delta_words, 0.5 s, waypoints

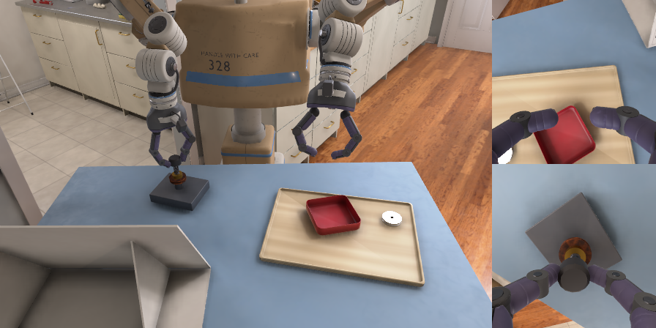R -197 498 762, 0 100 0, -84 0 -55, 22, tips 0 -20 145, 0 19 146. L 132 414 616, -17 83 -53, -95 0 31, 27, tips 0 22 130, 0 -21 131. Base. Camera 609, -3 56 83, 100 5 0

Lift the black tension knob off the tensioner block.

R up 11 near 1 close 15t500514494i500477491 L right 0 close 1t500500500i500499500 B500500500
